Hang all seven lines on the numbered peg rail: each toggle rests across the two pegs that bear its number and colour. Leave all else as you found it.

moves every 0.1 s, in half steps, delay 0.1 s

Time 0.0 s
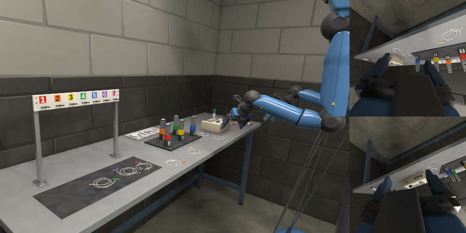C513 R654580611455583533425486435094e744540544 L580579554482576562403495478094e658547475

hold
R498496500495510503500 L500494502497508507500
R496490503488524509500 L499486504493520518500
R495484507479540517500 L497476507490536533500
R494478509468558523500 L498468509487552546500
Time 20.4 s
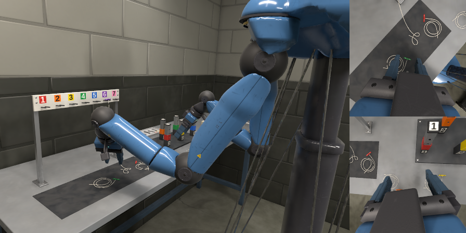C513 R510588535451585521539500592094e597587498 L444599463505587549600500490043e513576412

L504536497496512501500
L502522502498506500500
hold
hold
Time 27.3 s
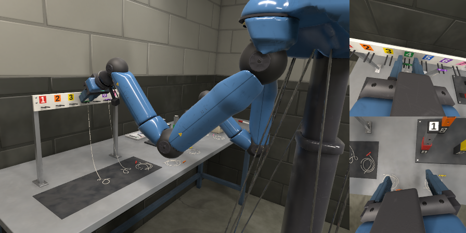C513 R510588536452585521539500592094e597587498 L409540483433556549559500581029e499563428

L500500500
hold
hold
hold
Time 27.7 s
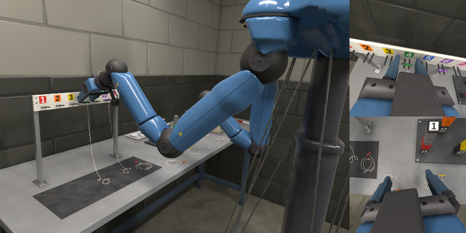C513 R510588535451585521539500592094e597587498 L409540483433556549559500581043e499563428

hold
hold
hold
hold
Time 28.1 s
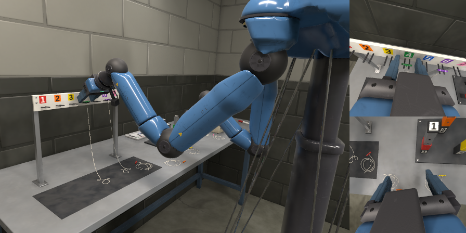C513 R510588535451585521539500592094e597587498 L409540483433556549559500581043e499563428

hold
hold
hold
R515510505499502496500 L516498488
R531524512496504493500 L536500478500498500500
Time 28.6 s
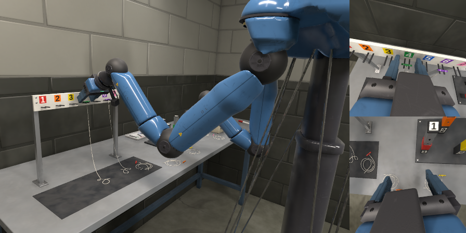C513 R510588535451585521539500592094e597587498 L409540483433556549559500581043e499563428

R543544518494504491500 L558514482497494495500
R547560519496506489500 L573532495493488487500
R545572499496508489500 L576550513490484482500
R535568472496508489500 L577564527488482480500
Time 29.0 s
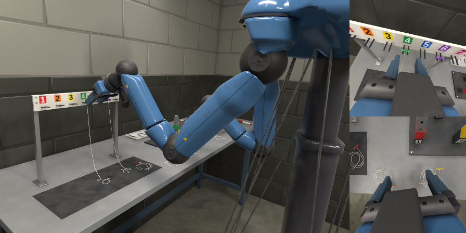C513 R518597539458589520543500590094e603586494 L420543480434560544555500583043e505568427

R510532449496506493500 L574570534487480478500
R484488444500506498500 L570570532489478478500
R471454479500506502500 L568572533492478479500
R468438525501506506500 L565574536492476479500
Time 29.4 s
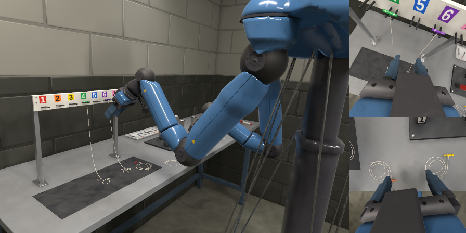C513 R521604530464591520547500588094e610585493 L437558486438573529542500591043e515572432

R480448561504506507500 L558576541492474481500
R492468577506504509500 L550578545495472487500
R496484568506504509500 L546580546498472488500
R496494548504504507500 L544580544500470488500
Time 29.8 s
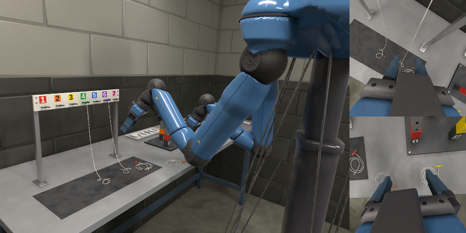C513 R517594540460589524551500586094e599587496 L450575495444582513523500597043e523573437

R497498525503502504500 L541580540500470490500
L536578537500474492500
L527568531500478492500
L517556523501484494500
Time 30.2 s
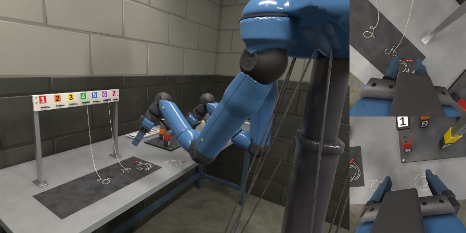C513 R516593547458587526552500585094e597587497 L459593504449586500501500600043e528572441

L509538512501490496500
L501522506
hold
L500502500
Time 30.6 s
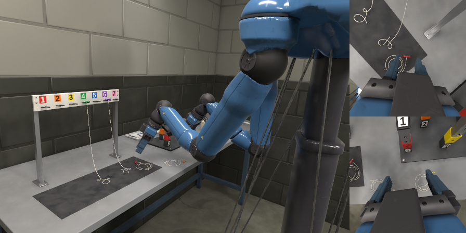C513 R516593547458587526552500585094e598587497 L461602507452588496492500600043e528571443

hold
R500500500
L498500498
L491512498
L483526497
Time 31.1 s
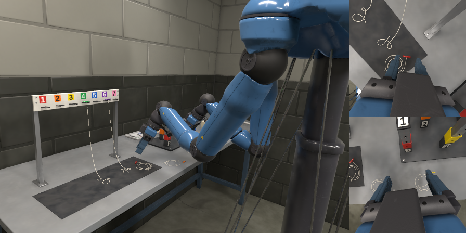C513 R516593547458587526552500585094e598587497 L461603507453588496492500600043e528571443

L479540496
L479548498
L487544499
L494530499502500500500
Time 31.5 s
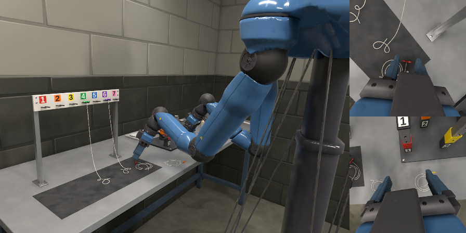C513 R516593547458587526552500585094e598587497 L457611507453588496492500600043e527571442

L498518498
L500510500
L500504500
hold
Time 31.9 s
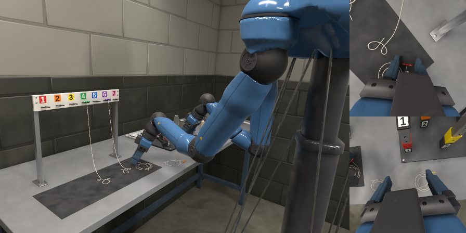C513 R516593547458587526552500585094e598587497 L456616507453588497492500600043e526572442

L500502500500500500481
hold
hold
hold
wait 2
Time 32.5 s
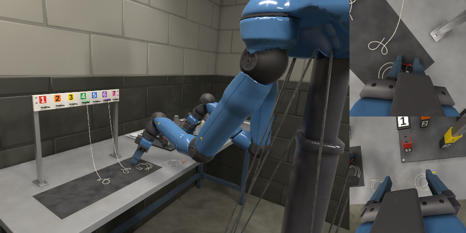C513 R516593547458587526552500585094e598587497 L456616506453588496492500600029e526572442

hold
hold
L492482493500504500494
L484462483500508502500
L470444465501514504500
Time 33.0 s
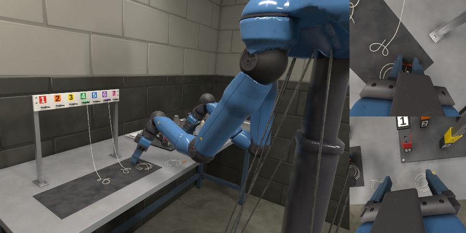C513 R516593547458587526552500585094e598587497 L455613506452588497494500600029e526572441

L459434449499518506500
L453428440499522506500
L450430437499524506500
L446430438501524506500
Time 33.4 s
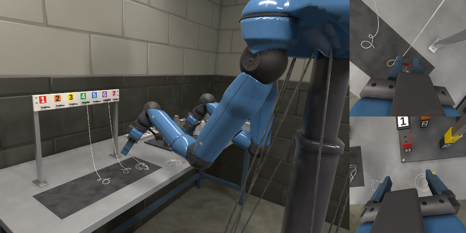C513 R516593547458587526552500585094e598587497 L446599494449586505509499600029e525574435

L446430436501524506500
L446430436500524508500
L446430436502524508500
L446430436502524508500
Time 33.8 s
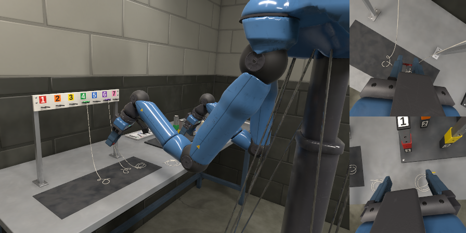C513 R516593547458587526552500585094e598587497 L433583481447583516528500596029e519575428

L445430434502524508500
L444432436504522509500
L442432437507520515500
L440430437510516518500
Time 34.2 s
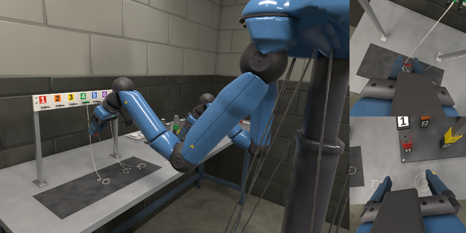C513 R516593547458587526552500585094e598587497 L421568466445579528545499589029e510572423

L440428439510514520500
L437428442513514522500
L433428444513512522500
L433430453512510520500
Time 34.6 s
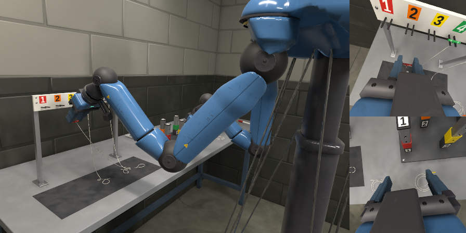C513 R516593547458587526552500585094e598587497 L407552453438567541555499584029e501568415

L437436462512508516500
L448448476508504511500
L463462487504502507500
L481480496
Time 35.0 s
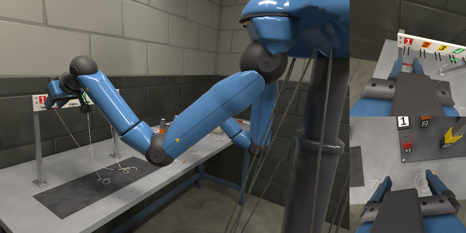C513 R516593547458587526552500585094e598587497 L395541447434557549559499581029e491562409

hold
hold
hold
hold
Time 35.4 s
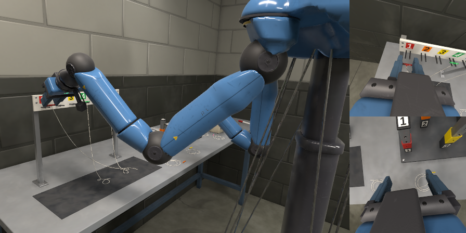C513 R516593547458587526552500585094e598587497 L393538446433556549559500581029e490560409

hold
hold
hold
hold
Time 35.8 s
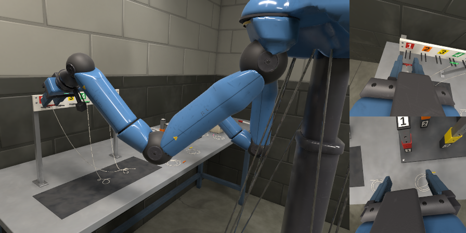C513 R516593547458587526552500585094e598587497 L393538446433556549559500581029e490560409

hold
hold
hold
hold
